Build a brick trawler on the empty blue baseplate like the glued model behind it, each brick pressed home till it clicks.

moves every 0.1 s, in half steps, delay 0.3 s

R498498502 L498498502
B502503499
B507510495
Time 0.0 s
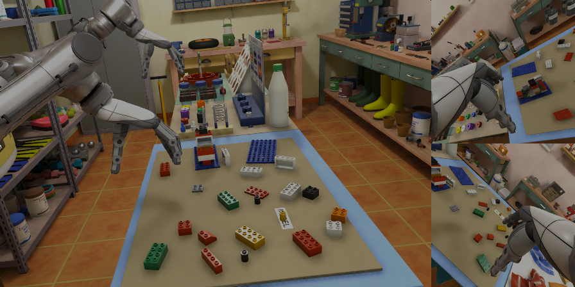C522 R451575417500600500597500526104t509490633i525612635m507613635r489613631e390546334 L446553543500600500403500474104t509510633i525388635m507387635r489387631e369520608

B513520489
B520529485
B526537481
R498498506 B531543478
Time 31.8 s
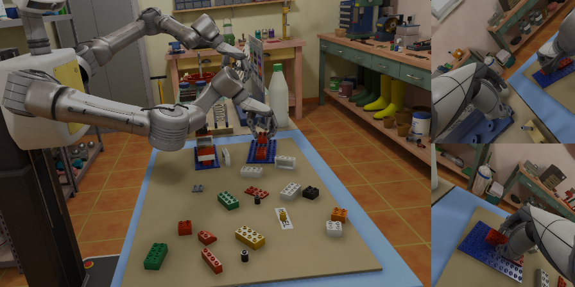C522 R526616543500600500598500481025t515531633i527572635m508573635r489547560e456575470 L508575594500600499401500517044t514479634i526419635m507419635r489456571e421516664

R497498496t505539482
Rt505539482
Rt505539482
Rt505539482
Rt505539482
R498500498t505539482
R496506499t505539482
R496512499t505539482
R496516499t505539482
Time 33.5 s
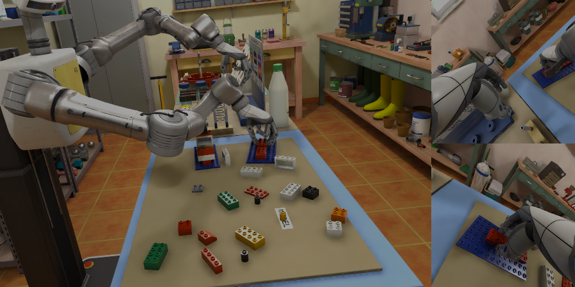C522 R525622541500600500598500479025t515531633i527572635m508573635r489547560e454579469 L508575594500600499401500517044t514479634i526419635m507419635r489456571e421516664

Rt506539482
Rt506539482
Rt506540482
R498504498t506540482
R498512498t506539482
R498518498t506539482
R498524498t506540482m498479492
R498528498t506540482
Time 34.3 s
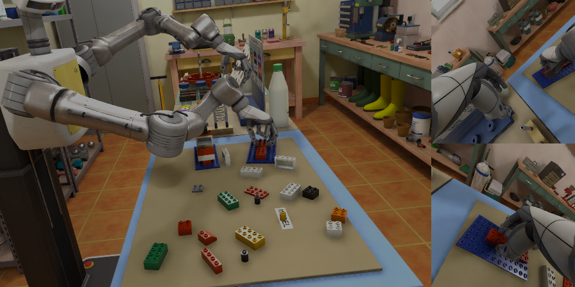C522 R525622541500600500598500479025t515531633i527572635m508573635r489547560e454579469 L508575594500600499401500517044t514479634i526419635m507419635r489456571e421516664

R498530498t505540482i496479493
R498528498t505540482m499479491
R497528496500502502500t505540481
R497524496t505540482
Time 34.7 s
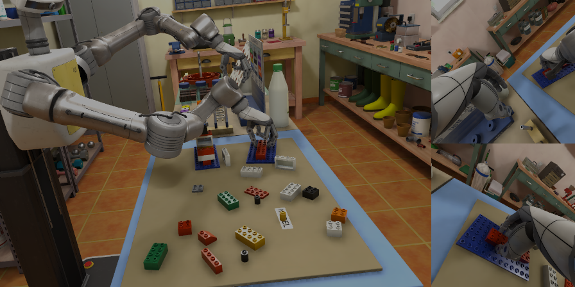C522 R525623542501600500598499479025t515531633i526572635m507572635r489547560e454580469 L508575593500600499401500517044t514479634i526419635m507419635r489456571e422516664

R498514498t505540482
R498508498t505540482e502496502
R498508498t505540482
Rt505540482
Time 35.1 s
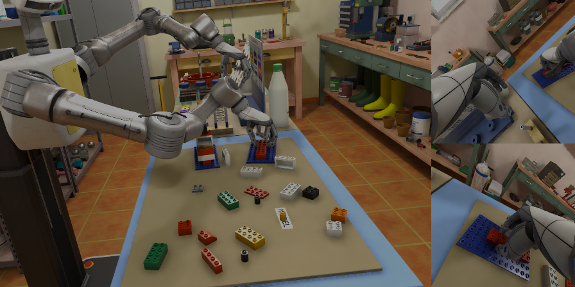C522 R525623542501600501598499479025t515531633i525572635m508572634r489547560e454581469 L508575594500600499401500517044t514479634i526419635m507419635r489456571e422516664

Rt505540482
Rt505540482
R498506498t502526491i499487496m499487495
R498502498t500505499i500498499m500498499
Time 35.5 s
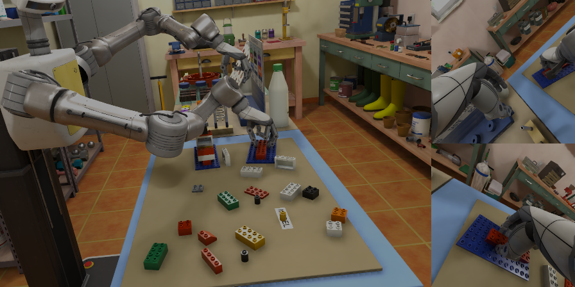C522 R525623542501600500598499479025t515531633i525572635m508572635r489547560e454580469 L508575594500600499401500517044t514479634i526419635m507419635r489456571e422516664

R498500498t500499500i500501500m500501500
hold
Ri499501500
Rt500500499m500501500
Rt500497500i500504500m500504500
Rt499491500i500509500m500508500r500498504
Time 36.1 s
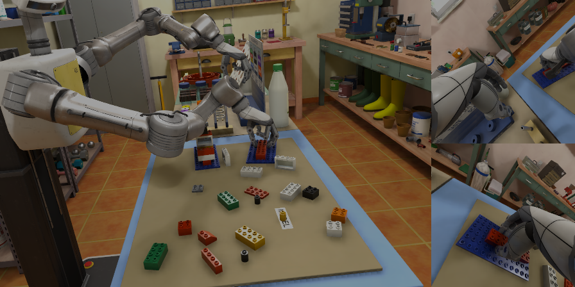C522 R525623542500600500598500479029t515528634i526574635m508574635r489547560e454580469 L508575594500600499401500517044t514479634i526419635m507419635r489456571e421516664

R497492496i500508500m499508500r500497507 L497498505
R497474496t499496500i500503500m499503500r500497507 L495498521
R489464486500498500500r500499506 L495498541
R472464454500496500500t500501501r500500504 L496498563
R459470422500494500500 L495496570e469500523
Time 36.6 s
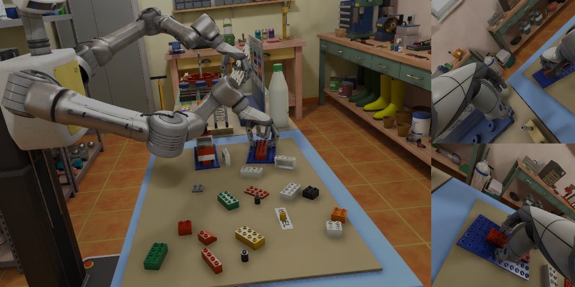C522 R525623541500600500598500479044t514521633i525581635m508581635r489545564e454579469 L508575594500600499401500517044t514479634i526419635m507419635r489456571e421516664

R452484405500494500500 L495496554e476498516
R447494399500494500500r500500501e466500396 L497496533502500500500
R447500399500492502500 L498500514
R447500399500492502500 L499500504
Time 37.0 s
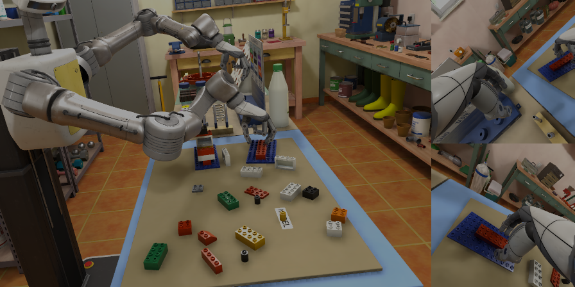C522 R520616533501600500598499481044t514521634i525581635m507581635r489544570e453578458 L508575607500600499401500517044t514479634i526419635m507419635r489456571e414516670

R445498400498492502500
R444498398498494502500
R446498397500494502500e433480404
R447498399500492502500e425472405
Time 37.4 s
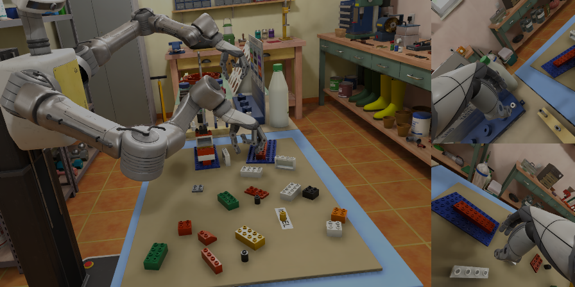C522 R509615511501600501599499487044t514521634i525581635m507581635r489544571e443579434 L508575612500600500401500517044t514479634i526419635m507419635r489456571e412516672

R445498400500492502500e418468410
R445498400498494500500e413462415
R445498400498494500500
R447498401500492502500
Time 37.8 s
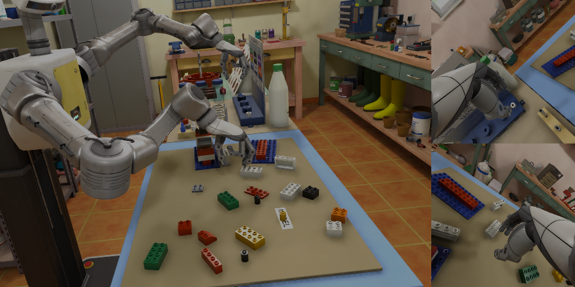C522 R497615489501600500600499492044t514521634i525581635m507581635r489544571e428575412 L508575612500600500401500517044t514479634i526419635m507419635r489456571e412516671

R447500401500492502500
R445498404500492500500
R445496404500494500500
R447498403500494500500
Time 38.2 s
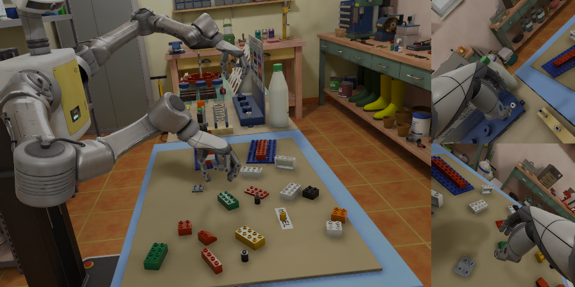C522 R485615467501600500600499498044t514521634i525581635m507581635r489544571e407565394 L508575612500600500401500517044t514479634i526419635m507419635r489456571e412516671

R447498403500492500500
R451498411498494502500
R462496431500496502500
R474498456500496500500
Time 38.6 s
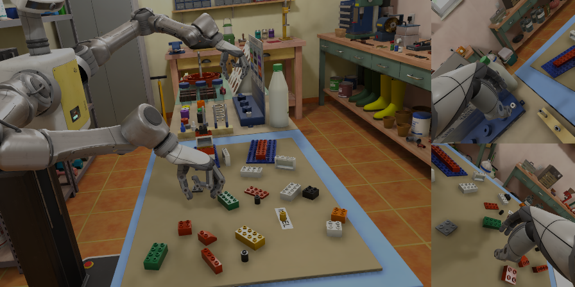C522 R474615445501600500600499503044t514521634i525581635m507581635r489544571e383546385 L508575611500600500401500517044t514479634i526419635m507419635r489456571e412516671

R487500480
hold
hold
hold
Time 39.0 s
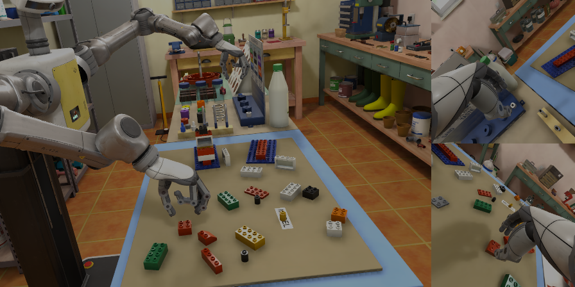C522 R465614430500600500600500508044t514521634i525581635m507581635r489544571e371525386 L508575611500600500401500517044t514479634i526419635m507419635r489456571e412516671

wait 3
R498498502
hold
R498498502
hold
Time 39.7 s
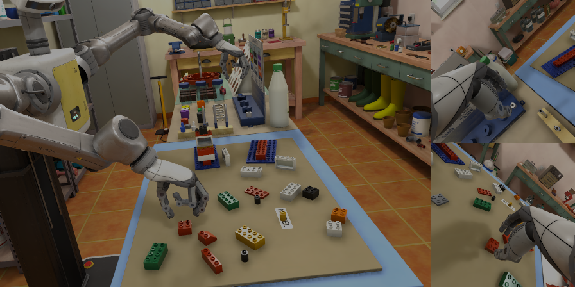C522 R465615429500600500600500508044t514521634i525581635m507581635r489544571e371524386 L508575611500600500401500517044t514479634i526419635m507419635r489456571e412516671

hold
R496518501t500498500i500501501m500501501
R496540501
R496544499i500501500m500501500
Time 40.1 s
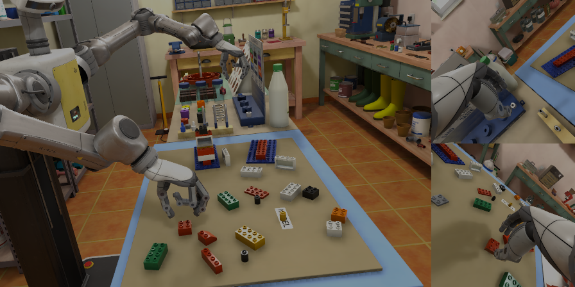C522 R465615429500600500600500508044t514521634i525581635m507581635r489544571e371525386 L508575611500600500401500517044t514479634i526419635m507419635r489456571e412516671

R496534501
R496520501
hold
hold
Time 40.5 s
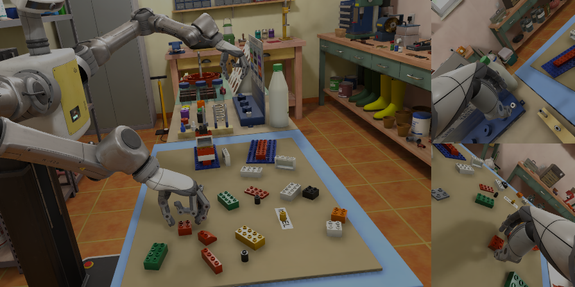C522 R465621429500600500600500508046t513520634i525582636m507582636r489544571e372531384 L508575611500600500401500517044t514479634i526419635m507419635r489456571e412516671

hold
Rt500503500i500499500m500499500
R498500500t501506500i500495500m500495500
Rt501509500i500492500m500492500
Rt502510500i500490500m500490500
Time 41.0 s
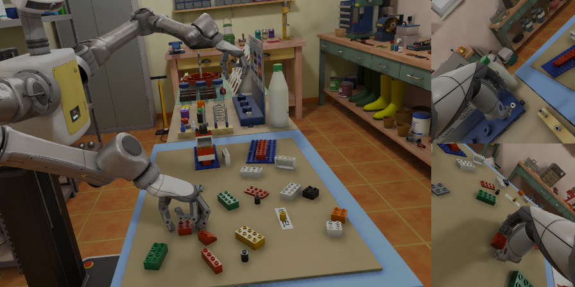C522 R465624429500600500600500508046t513519634i525582635m507582635r489544571e372534384 L508575611500600500401500517044t514479634i526419635m507419635r489456571e412516671

R498498502t502510500i500489500m500489500
Rt500503499i500499500m500499500
Rt502520493i499493497m499493496r500500498
R496496503t504536485i498485494m499486493r500500497
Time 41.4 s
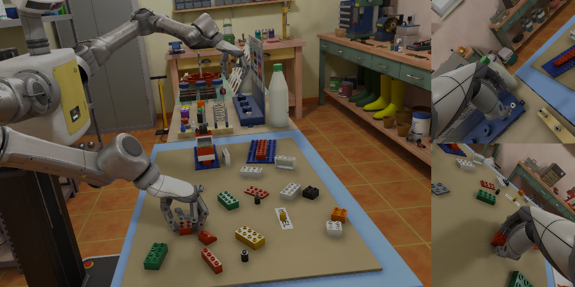C522 R465624429500600500600500508029t515528635i526574636m507574635r489544571e372534384 L508575611500600500401500517044t514479634i526419635m507419635r489456571e412516671

R499480504t505541481i497479493m499481491r500500497
R504464513500502500500t504539482i497479493r500500497
R514462536t504539482i497477492m499479491r500500497
R526470557500504500500t504539482r500500497e536544498
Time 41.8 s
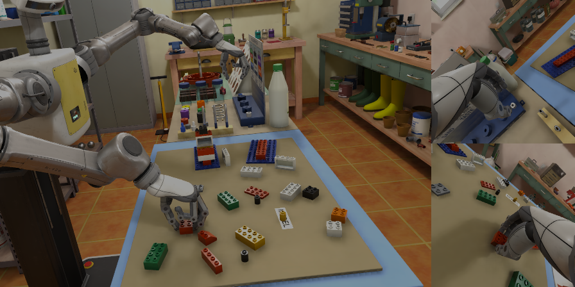C522 R465624430500600500600500508025t516532633i526573635m507573635r489544569e373534384 L508575611500600500401500517044t514479634i526419635m507419635r489456571e412516671

R537480575500506500500t504539482r500500497
R540486584500504500500t504539481r500501497
R541488586500504500500t504539481r500501497 L498498500
R541488586500506500500t504539481r500501497
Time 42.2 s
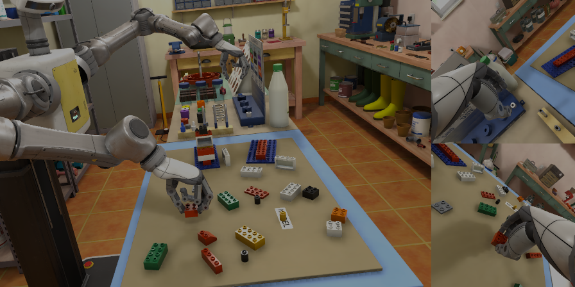C522 R469617439500600500600500505025t516532634i525573635m506573635r489544565e376536384 L508575612500600500401500517044t514479634i526419635m507419635r489456571e412516671

R541490590500506498500t504539482r500501498
R542492592500504498500t504539482
R541494590500504500500t504539482r500502499e599556558
R541494586500506500500t504539482
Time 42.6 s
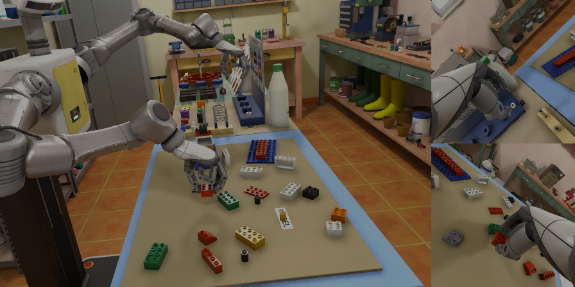C522 R479615458500600500600500501025t516532633i525573635m506573635r489545562e393556387 L508575611500600500401500517044t514479634i526419635m507419635r489456571e412516671

R540494584500506498500t503539482
R540496584500504498500t503539482
R539496587500504500500t503539482
R541496586500506500500t503539482
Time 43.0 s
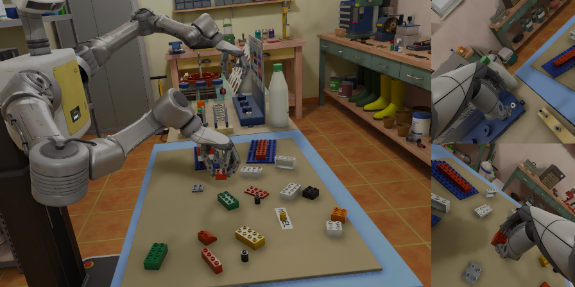C522 R489614478500600500600500497025t516532633i525573635m506573635r489547560e414569400 L508575612500600500401500517044t514479634i526419635m507419635r489456571e412516671

R541496586500506498500t503539482e569516584
R541496586500504498500t503539482e563510585
R541496586500504498500t503539482e557508586
R541496586502506498500t503539482e551508589
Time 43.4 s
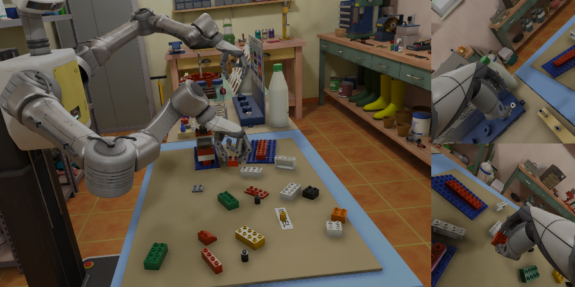C522 R498614497499600500600501493025t516532633i525573635m506573635r489547560e432576417 L508575612500600500401500517044t514479634i526419635m507419635r489456571e412516671

R541494586t502539482e547500589
R540494584502504500500t502539482
R540496584500506500500t502539482
R540498584500506498500t502539482
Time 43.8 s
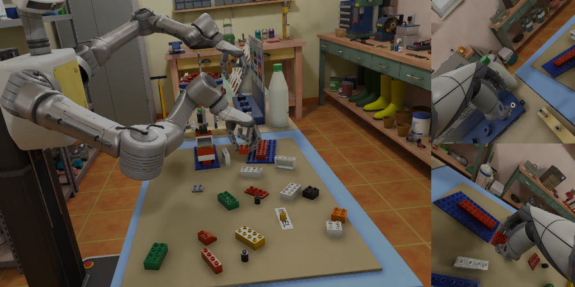C522 R508613516500600500599500489025t516532633i525573635m506573635r489547560e445578436 L508575612500600500401500517044t514479634i526419635m507419635r489456571e412516671

R537498579502504498500t502539482
R535498575502504498500t502539482
R540498581502506498500t502539482e518480598
R542500582502506498500t502539482
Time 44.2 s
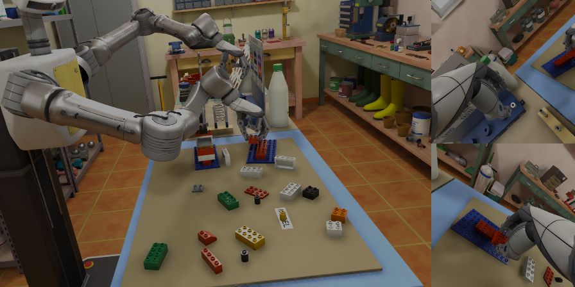C522 R518613536499600499599501486025t516532633i525573635m506573635r489547560e453576457 L508575612500600500401500517044t514479634i526419635m507419635r489456571e412516671

R528510556t502539482
R512520524t501539482
R505514503t501539482
Rt501539482
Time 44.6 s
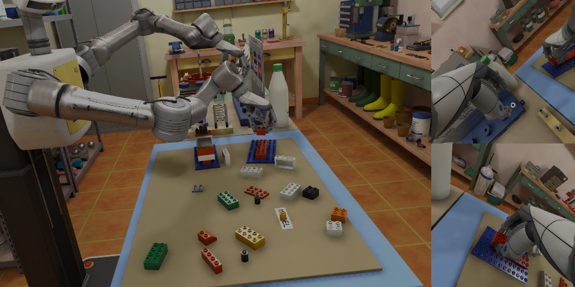C522 R526613554499600499598501482025t516532633i525573635m506573635r489547560e457573478 L508575612500600500401500517044t514479634i526419635m507419635r489456571e412516671

Rt501539482
Rt501539482
Rt501539482
R497498496t501539482
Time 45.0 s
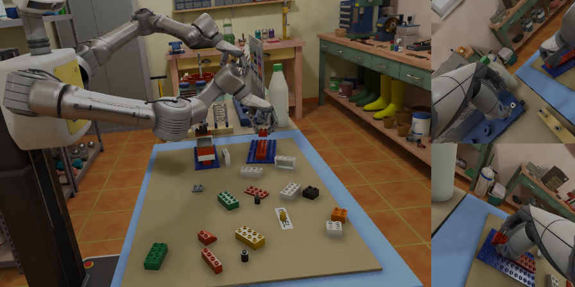C522 R527616555500600500598500482025t516532633i525573635m506573635r489547560e457574482 L508575612500600500401500517044t514479634i526419635m507419635r489456571e412516671

Rt501539482
Rt500539482
Rt500539482
Rt500539482
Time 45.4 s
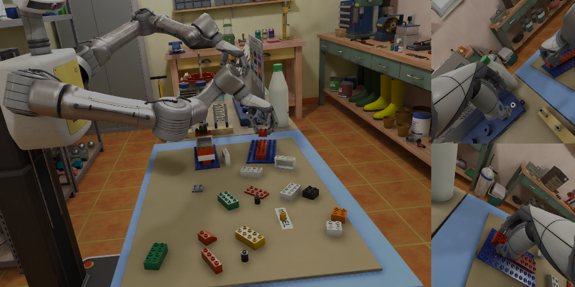C522 R527616555500600500598500482025t516532633i525573635m506573635r489547560e457574482 L508575612500600500401500517044t514479634i526419635m507419635r489456571e412516671

R497498496t500539482
Rt500539482
Rt500539482m500479491
R497498496t500539482
Rt500539482
Rt500539482
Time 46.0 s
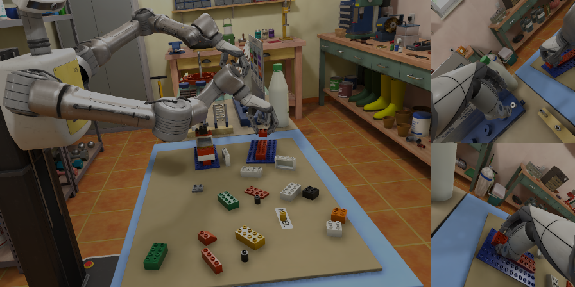C522 R527616555500600500598500482025t516532633i525573635m506573635r489547560e457574482 L508575612500600500401500517044t514479634i526419635m507419635r489456571e412516671

R497500496t500539482
R495506495500496500500t500539482
R495512493500494500500t499539482
R497514494t499539482
R497514496t499539482
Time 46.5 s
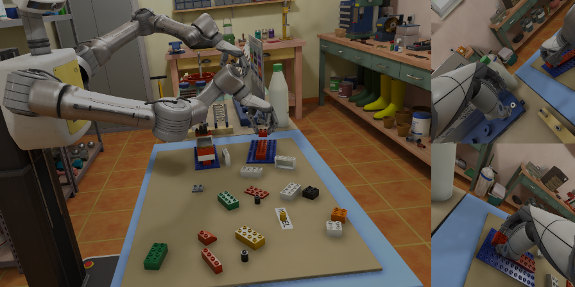C522 R527616555500600500598500482025t516532633i525573635m508573635r489547560e457574482 L508575612500600500401500517044t514479634i526419635m507419635r489456571e412516671

R495514497t499539482
R497514496t499539482
R497512496t499538482
R497508496t499538482
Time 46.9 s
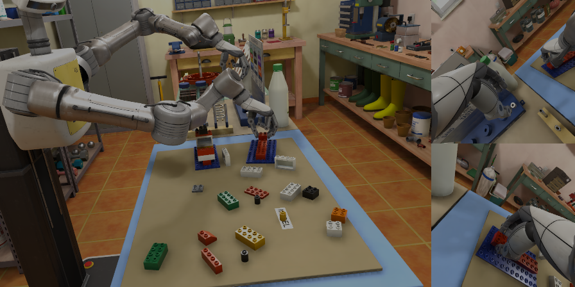C522 R527619554500600500599500484025t516532633i525573635m508573635r489547560e456576480 L508575612500600500401500517044t514479634i526419635m507419635r489456571e412516671

Rt499539482
Rt499539482
Rt499539482
Rt499539482
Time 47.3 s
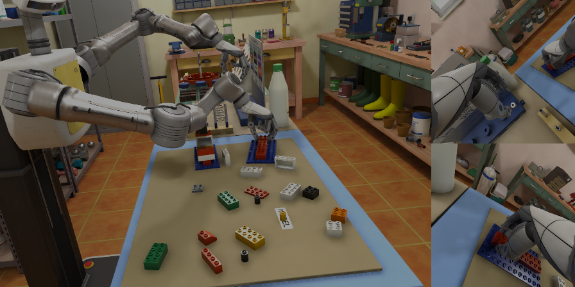C522 R527622554500600500599500484025t515531633i525573635m508573635r489547560e456578480 L508575612500600500401500517044t514479634i526419635m507419635r489456571e412516671

Rt499539482
Rt499539482
R498500498500502500500t499539482
R500500498500506500500t499539482
R500500498500506500500t499539482
Rt499539482
Rt499539482
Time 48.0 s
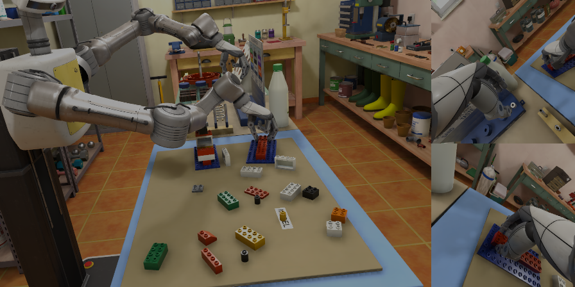C522 R527622554500600500599500483025t515531633i525573635m508573635r489547560e456578480 L508575612500600500401500517044t514479634i526419635m507419635r489456571e412516671

Rt499539482
Rt499539482
Rt499539482
Rt499539482
R499504496t499539482
R499510496t499539483
R497514496t499539482i498479493
R497518496t499540482
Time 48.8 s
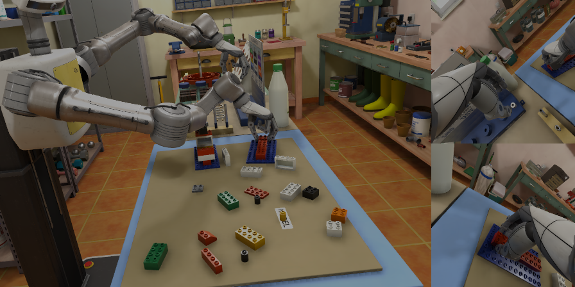C522 R527622554500600500598500481025t515531633i525572635m508572635r489547560e456578481 L508575612500600500401500517044t514479634i526419635m507419635r489456571e412516671

R500520498t499540482
R500522498t505541481m498481492
Rt505541481
R497522496t505541481
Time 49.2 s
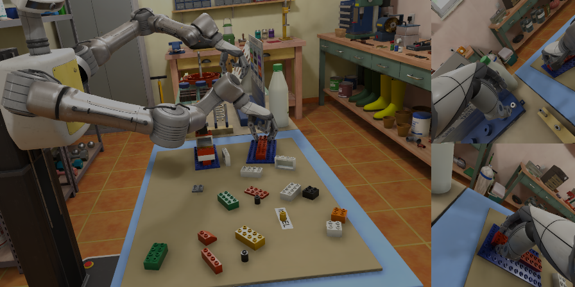C522 R527622554501600500598499481025t515531633i526572635m508572634r489547560e455578481 L507574612500600500401500517044t514479634i526419635m507419635r489456571e412516671

R497520496t505541481
R497512496t505541481
R497510496t505541481
Rt505541481
R497510496t505541481
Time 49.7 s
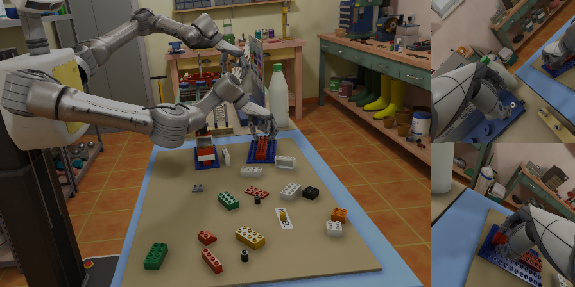C522 R527622554501600500598499482025t515531633i526572635m507572634r489547560e455578481 L507575612500600500401500517044t514479634i526419635m507419635r489456571e412516671

Rt505541481
Rt505541481
R497508496t505541481
R497502496t505541481
R499500496t505541481
R499500496t505541481
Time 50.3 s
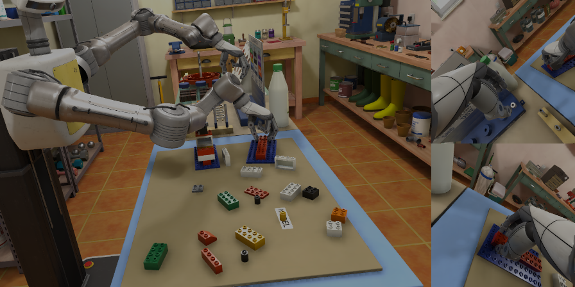C522 R527622554501600500598499482025t515531633i526572635m507572634r489547560e455578481 L508575612500600500401500517044t514479634i526419635m507419635r489456571e412516671

Rt505541481
Rt505541481
R497504496t505541481
R498508498t505541481e501498504
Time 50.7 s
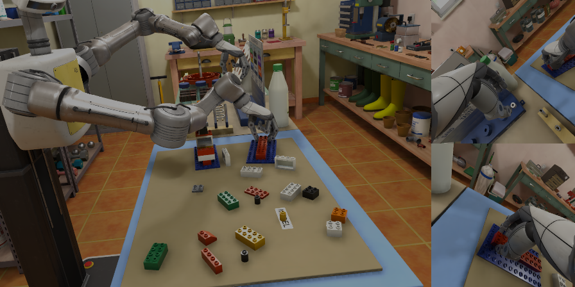C522 R527622554500600500598500481025t515531633i526572635m507572634r489547560e455578481 L508575612500600500401500517044t514479634i526419635m507419635r489456571e412516671

R498512498t505541481
R497516496t505541481
R497518496t505541481
R498516498t505541481m499480492
R497518496t505541481
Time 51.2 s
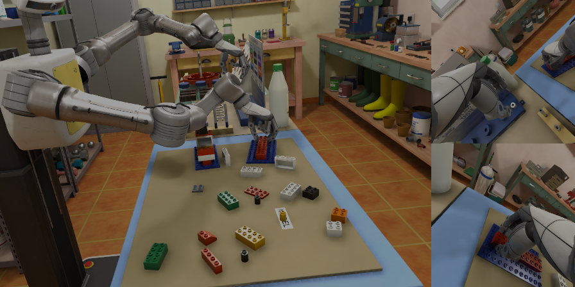C522 R527623553501600500598499481025t515531633i526572635m507572634r489547560e456578481 L507574612500600500401500517044t514479634i526419635m507419635r489456571e412516671

Rt505541481
R498514498t505541481
R498506498t505541481
R497504496t505541481
R497504496t505541481
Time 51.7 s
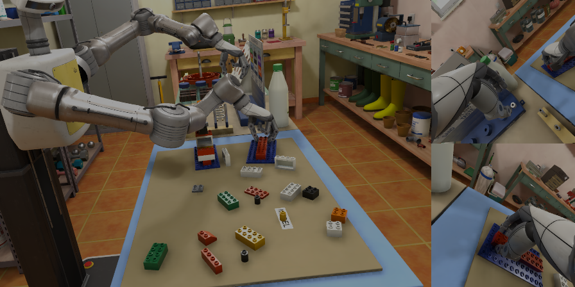C522 R527623554501600500598499482025t515531633i526572635m506572634r489547560e455578481 L507574612500600500401500517044t514479634i526419635m507419635r489456571e412516671

Rt505541481
Rt505541481
Rt505541481
R498502498t502522493i498489497m500490496
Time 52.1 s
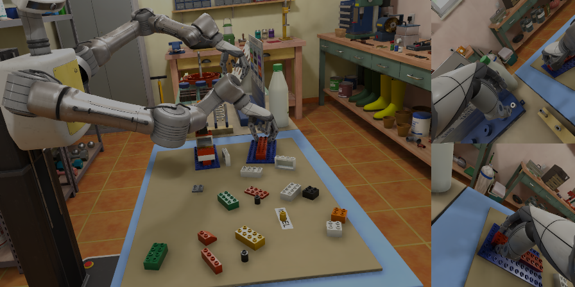C522 R527623554500600500598499482025t515531633i526572635m506572634r489547560e455578481 L508575612500600500401500517044t514479634i526419635m507419635r489456571e412516671

R498500498t500501500i500499500m500499500
Rt500499500i500501500m500501500
R497500496
Rt500500499i500501500m500501500
Ri500501500
R498498498t499496500i500505500m500505500
Rt498491500i500509500m500509500r500498505
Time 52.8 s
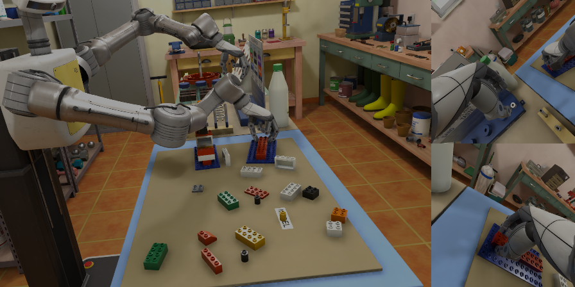C522 R527623553500600500598500481029t515528634i526574635m507574635r489547560e456578481 L508575612500600500401500517044t514479634i526419635m507419635r489456571e412516671

R497488496i500507500
R499472492t499496500i499502500m500503500r500499506
R502462475m500498500r500499506
R506462450t500501501r500499505
R510470425500502500500r500499504e503484443
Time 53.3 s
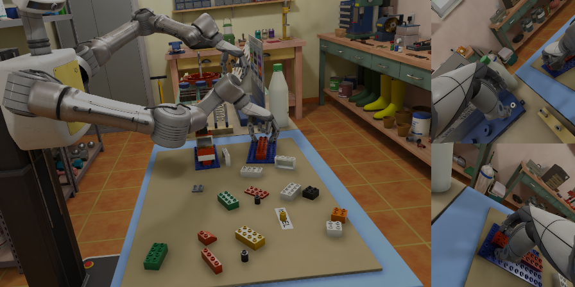C522 R527623553500600500598500481045t514521633i526582635m507582635r489545564e456578481 L508575612500600500401500517044t514479634i526419635m507419635r489456571e412516671

R513482409i500499500r500499502
R516488400m500500501
R515490398
R515492398500502500500e486492431
